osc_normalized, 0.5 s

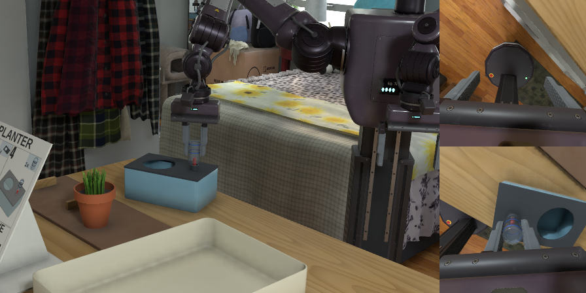R 221 -494 136, -1 0 -100, 0 -100 0, 28. L 309 -11 171, 0 0 -100, 0 -100 0, 110. Base. Camera 1684 -286 608, -95 -10 -30, -11 99 4

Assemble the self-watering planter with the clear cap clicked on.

[-0.008, 0.000, -0.020, 0.000, 0.000, 0.000, 1.00, -0.003, 0.003, 0.001, 0.000, 0.000, 0.000, -1.00, 0.000, 0.000, 0.000]
